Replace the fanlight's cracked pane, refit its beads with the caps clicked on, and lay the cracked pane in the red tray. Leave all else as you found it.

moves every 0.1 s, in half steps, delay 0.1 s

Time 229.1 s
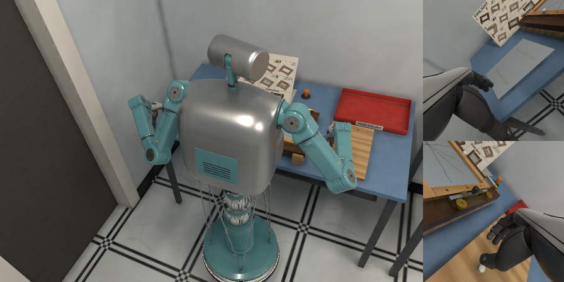C546 R614822546500600500514500599028t515525624i524568625m506568625e596772451 L401801587500600500457500410096t515512623i521394624m504394625e411779505

R422470530500464502500e513504528
R418474530500462502500
R418478530500462500500
R420482530500462502500
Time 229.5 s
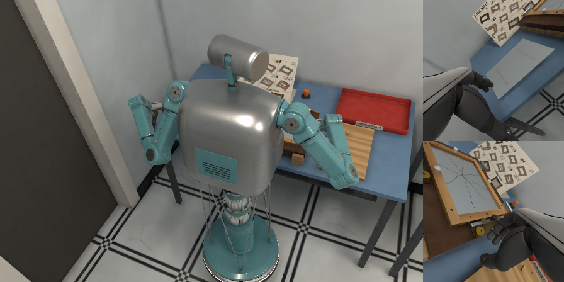C546 R597816552501600500488500599028t515525624i524568625m506568625e599773457 L401801587500600500457500410096t515512623i521394624m504394625e411779505

R422486530500462502500
R424490530502462502500
R422494530502464500500
R420496530500464500500
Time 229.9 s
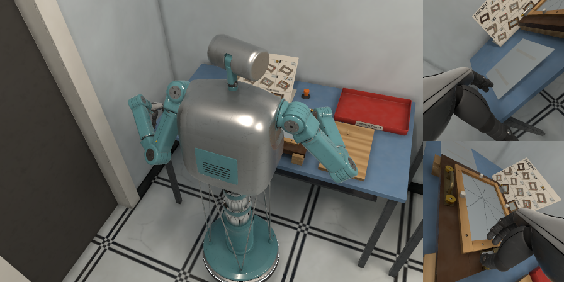C546 R581813558500600500461500592028t515525624i524568625m506568625e601775467 L401801587500600500457500410096t515512623i521394624m504394625e411779505

R420496530500462502500
R420496532500462502500e481522566
R420496532500462500500e475522570
R418496530500462500500
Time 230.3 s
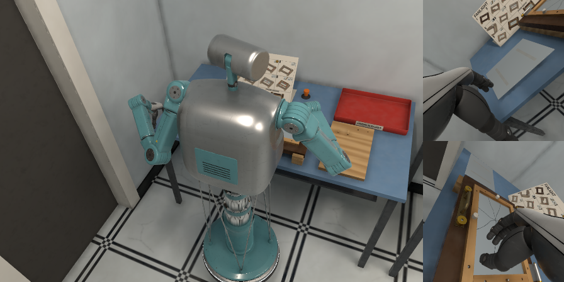C546 R564812564500600500438500579028t515525624i524568625m506568625e598779480 L401801587500600500457500410096t515512623i521394624m504394625e411779505

R418496530500464500500
R422500530500464502500
R437514526500464502500
R454532517500466500500
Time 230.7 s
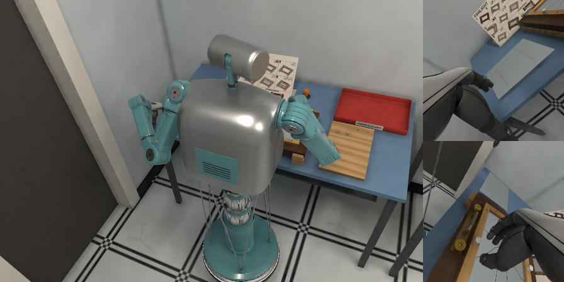C546 R548811571500600500419500559028t515525624i524568625m506568625e593782495 L401801587500600500457500410096t515512623i521394624m504394625e411779505

R475550507500474500500
R492556503500486500500
R500548500502494502500
R502534498
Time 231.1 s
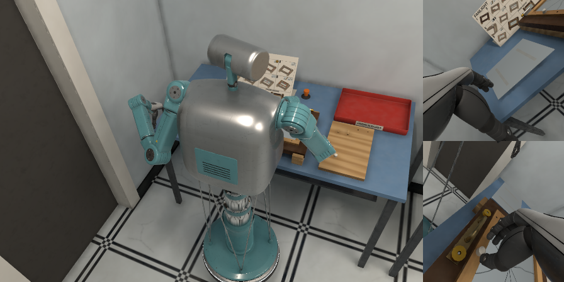C546 R541821573500600499410501543028t515525624i524568625m506568625e589783500 L401801587500600500457500410096t515512623i521394624m504394625e411779505

R502518498500500500500
hold
hold
Rt500503500i500499500m500498500
